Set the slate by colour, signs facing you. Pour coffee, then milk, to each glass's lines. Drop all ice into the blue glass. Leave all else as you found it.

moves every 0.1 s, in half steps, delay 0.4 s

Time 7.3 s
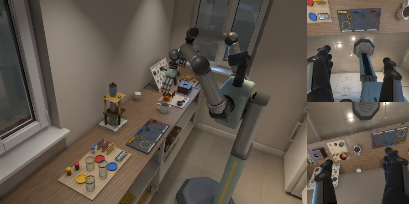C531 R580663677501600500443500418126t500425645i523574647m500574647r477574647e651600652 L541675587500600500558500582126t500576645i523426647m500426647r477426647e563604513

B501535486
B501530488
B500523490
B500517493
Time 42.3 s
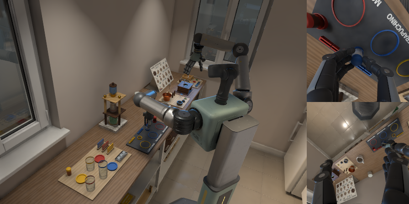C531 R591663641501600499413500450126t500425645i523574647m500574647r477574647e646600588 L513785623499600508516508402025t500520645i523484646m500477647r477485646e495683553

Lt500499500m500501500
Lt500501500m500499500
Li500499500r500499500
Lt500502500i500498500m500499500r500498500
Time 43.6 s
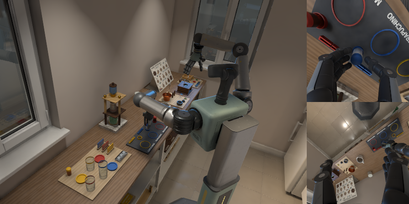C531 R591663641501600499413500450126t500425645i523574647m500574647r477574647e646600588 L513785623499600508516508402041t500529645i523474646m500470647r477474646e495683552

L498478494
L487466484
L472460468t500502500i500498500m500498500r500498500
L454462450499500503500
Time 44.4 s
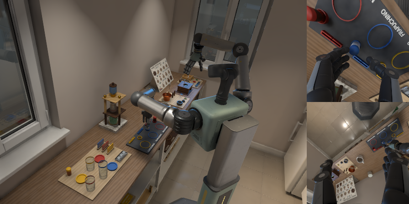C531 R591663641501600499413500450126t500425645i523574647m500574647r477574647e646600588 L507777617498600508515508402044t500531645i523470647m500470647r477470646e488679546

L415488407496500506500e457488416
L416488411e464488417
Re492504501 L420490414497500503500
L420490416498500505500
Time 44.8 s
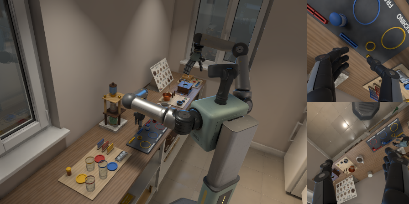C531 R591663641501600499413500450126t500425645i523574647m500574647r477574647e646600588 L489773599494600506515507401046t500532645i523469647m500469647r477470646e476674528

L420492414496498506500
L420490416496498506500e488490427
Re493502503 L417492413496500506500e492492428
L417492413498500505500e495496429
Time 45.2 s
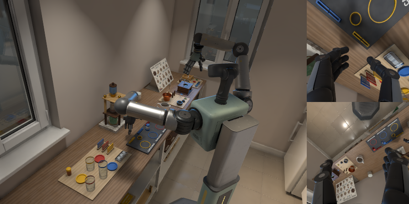C531 R591663641501600499413500450126t500425645i523574647m500574647r477574647e646600588 L471771580491600504515506401046t500532645i523469647m500469647r477469646e469673509

L416492411498500505500e497504430
L417492413498500505500e501504435
L414494410496500506500
L416492411496500506500
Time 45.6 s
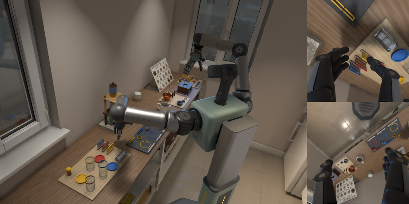C531 R591663641501600499413500450126t500425645i523574647m500574647r477574647e646601588 L454769564488599503515504401046t500532645i523469647m500469647r477469646e468672496

L416492411498500505500
L417494413499500507500
L420494414499500507500
L420498416498498505500
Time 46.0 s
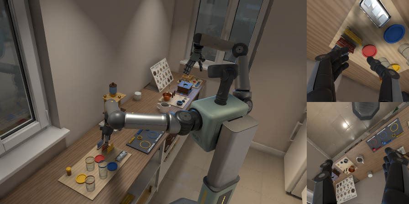C531 R591663641501600499413500450126t500425645i523574647m500574647r477574647e646601588 L435769545484599501515503401046t500532645i523469647m500469647r477469646e468673480

L422504420498498505500
L424512419496500506500
L423518417496500506500e499502503
L424522419499500507500e497502510
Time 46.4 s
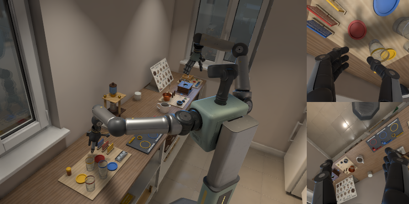C531 R591663640501600499413500450126t500425645i523574647m500574647r477574647e646601588 L414768523481598499515502401046t500532645i523469647m500469647r477469646e470675467

L429524425499500507500
L444526436498500505500
L458522456
L479516474499500503500
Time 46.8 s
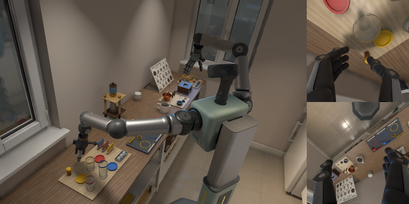C531 R591663641501600499413500450126t500425645i523574647m500574647r477574647e646600589 L399771508478597497516501401046t500532645i523469647m500469647r477469646e470676466

L492508490
L500502496
hold
hold
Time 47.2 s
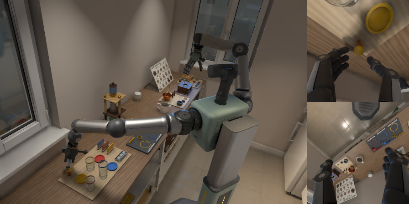C531 R591663641501600499413500450126t500425645i523574647m500574647r477574647e647600589 L387778496475597496515500401046t500532645i523469647m500469647r477469646e469679471

hold
hold
hold
L505496502
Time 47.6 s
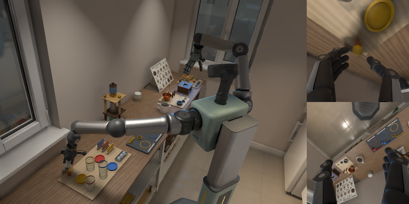C531 R591663641501600499413500450126t500425645i523574647m500574647r477574647e647600589 L387778495475597496515500401046t500532645i523469647m500469647r477469646e469679471

hold
L506496500
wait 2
L504502500
L504506500
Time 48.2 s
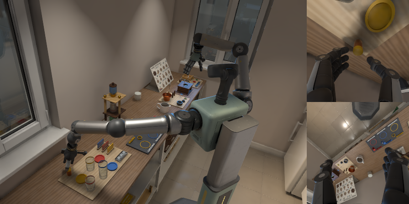C531 R591663641501600499413500450126t500425645i523574647m500574647r477574647e647600589 L387778496475597496515500401046t500532645i523469647m500469647r477469646e469679471

L506514500
L506520500
L504524498499500503500
L504522498
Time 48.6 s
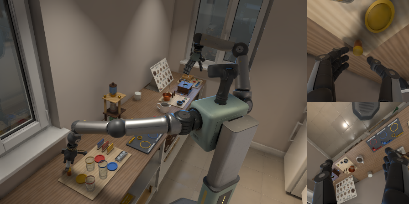C531 R591663641501600499413500450126t500425645i523574647m500574647r477574647e647600589 L387779495475597496516500401046t500532645i523469647m500469647r477469646e469679471

L504516500500500500500
L504508500
hold
L504498498
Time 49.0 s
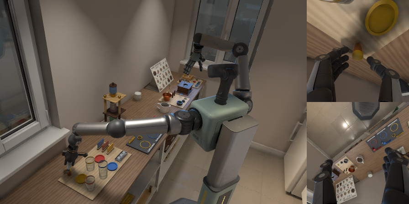C531 R591663641501600499413500450126t500425645i523574647m500574647r477574647e647600589 L388783496474597496516500401046t500532645i523469647m500469647r477469646e469681472

Lt500499500i500502500m500502500r500501500
Lt500495500i500506500m500505500r500504500
Lt500492500i500509500m500509500r500508500
Lt500489500i500511500m500511500r500511500
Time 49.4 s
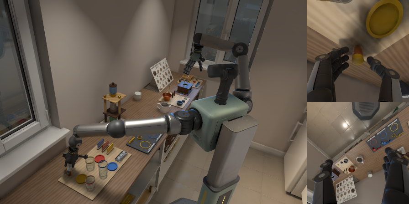C531 R591663641501600499413500450126t500425645i523574647m500574647r477574647e647600589 L388786496474597496516500401045t500532645i523470647m500469647r477470646e469682473

Lt500490500i500506500m500505500r500510500
Lt500495500i500505500m500505500r500504500
Lt500500499i500501499m500502499r500499500
Lt500496498i500503498m500506498r500500499
Lt500490496i500506498m500508497r500504498
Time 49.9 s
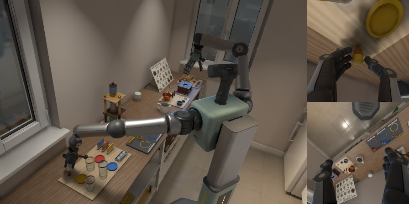C531 R591663641501600499413500450126t500425645i523574647m500574647r477574647e647600589 L388786496474597496516500401027t500523645i523480647m500478647r477479646e469682473

Lt500486495i500507498m500509497r500506498
hold
L502490499m500512497r500503500
L502482499t500490497i500502500m500514496r500502500
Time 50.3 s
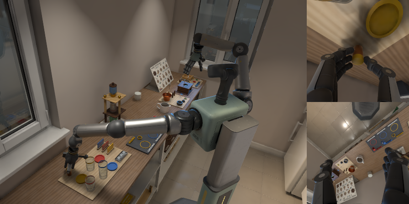C531 R591663641501600499413500450126t500425645i523574647m500574647r477574647e647600589 L388786496474597496516500401025t500522644i523483645m500479647r477481645e469682473

L504470498m500515496r500502500
L504464498m500516496
L504468498i500501500
L504478500t500492498
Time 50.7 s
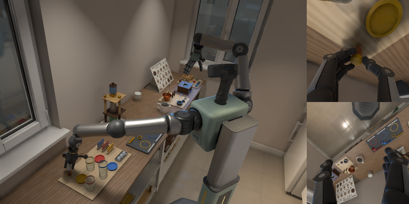C531 R591663641501600499413500450126t500425645i523574647m500574647r477574647e647600589 L388785496474597496516500401024t500518643i523489644m500476647r477486644e469682473

L503488501t500493498m500514496
Lt500494498i500499500m500512496
Lm500511497r500499501
Lt500495499i500498501r500498501
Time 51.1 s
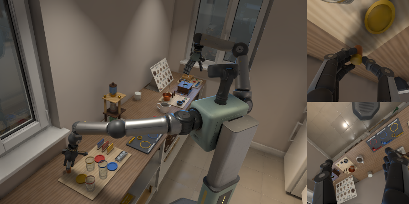C531 R591663640501600499413500450126t500425645i523574647m500574647r477574647e647600589 L388779495474597496516500401024t500518643i523490644m500476648r477487644e469680471

L504494500t500496499
L510488503
L515480509t500496499i500499500m500510497r500499500
L528464521500502500500t500497499i500499500r500498500
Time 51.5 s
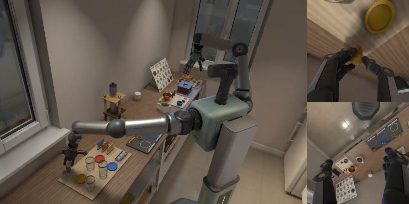C531 R591663641501600499413500450126t500425645i523574647m500574647r477574647e647600589 L388779496474597496516500401024t500519644i523489644m500477648r477486645e469679470

L547450535500504500500i500498500m500509497
L564438552500506500500m500510497
L575432562502506499500t500495498m500511497
L582438568502508499500t500493498i500501500r500501500
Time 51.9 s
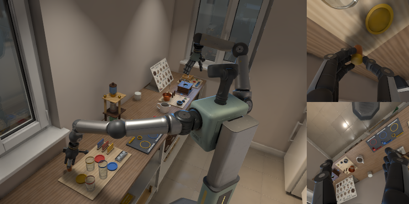C531 R591663641501600499413500450126t500425645i523574647m500574647r477574647e647600589 L390775498474597496515500401025t500520645i523488645m500477647r477485645e470678467

L585452571500508500500t500492498i500502500m500511497r500502500
L589474576500508500500t500491497m500512497
L590492578502508499500
L593506579502508499500t500493498m500511497
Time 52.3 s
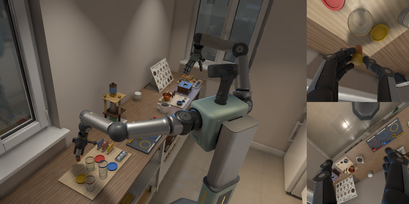C531 R591663640501600499413500450126t500425645i523574647m500574647r477574647e647600589 L403763509474596498511501401025t500520645i523486645m500478647r477484645e472676461

L598514581502508499500t500494498m500510497
L600516580502508499500t500495499i500499500r500499500e487490553
L600518582502508499500t500496499m500509497e485486564
L599518583502508499500
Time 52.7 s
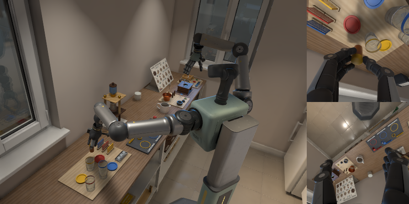C531 R591663641501600499413500450126t500425645i523574647m500574647r477574647e646600589 L424759528473596500504501400024t500520645i523488645m500478648r477486645e471675462

L599518583502510499500t500496499r500499501
L599518583502510499500
L598518581502508499500e496498601
L599518583502508499500i500499501m500508498e502498605
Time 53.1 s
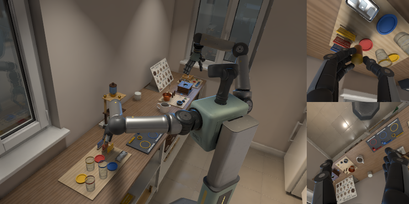C531 R591663641501600499413500450126t500425645i523574647m500574647r477574647e646600589 L445764546473596503498502400025t500520645i523487645m500478647r477485645e468673474

L599518583502510499500t500496499e511490617
L598518581502510499500e520482617
L596516582503508501500t500497499r500499500
L590518578500508500500m500507498
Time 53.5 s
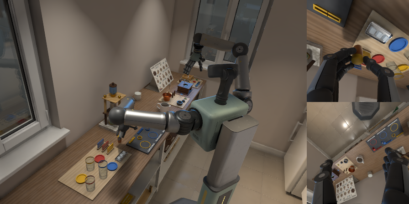C531 R591663641501600499413500450126t500425645i523574647m500574647r477574647e646600589 L466768564473596505491503400025t500521645i523487645m500478647r477484646e467673495

L583520570500508500500i500499500
L569522558502506499500t500497499
L554524543502506499500e529516560
Re496500506 L533520523t500496499m500508498e520510537
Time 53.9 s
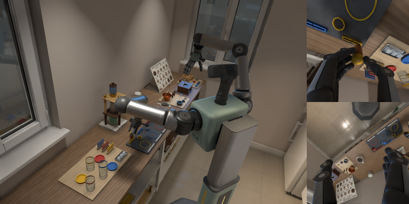C531 R591663641501600499413500450126t500425645i523574647m500574647r477574647e646601588 L486773582474596507485503401025t500521645i523486646m500478647r477484646e473672520

L515514511i500501500
L503508501t500495499r500501500
hold
hold
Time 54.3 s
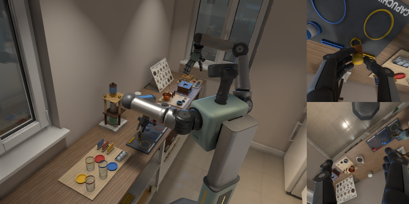C531 R591663641501600499413500450126t500425645i523574647m500574647r477574647e647600589 L498778592474596509481504402025t500521645i523485646m500479647r477483646e479675533

hold
Lt500496499i500499500m500506498r500499500
Lt500497499
Lt500498499
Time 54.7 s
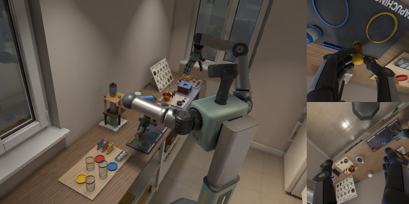C531 R591663641501600499413500450126t500425645i523574647m500574647r477574647e646600588 L498779592474596509481504402025t500521646i523486646m500479647r477484646e479675534

L501498497i500499500m500506499r500499500
Lt500497499
L501498497t500494498i500501500m500507498r500501500
Lt500493498
hold
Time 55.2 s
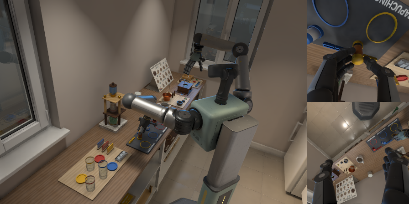C531 R591663641501600499413500450126t500425645i523574647m500574647r477574647e646600589 L498779592474596509481504402026t500522646i523485646m500479647r477483646e479675534

L500500500t500494498
L498502501t500495499
L499506503497500499500t500496499m500507498
L499506503r500499500
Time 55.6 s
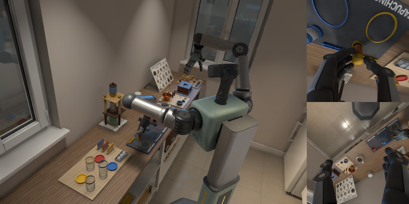C531 R591663641501600499413500450126t500425645i523574647m500574647r477574647e646600589 L498779592474596509481504402025t500521645i523486646m500479647r477484646e479675533

L499506503497500499500i500499500
L498506501497500499500t500497499m500506498
L500508500
L501508497
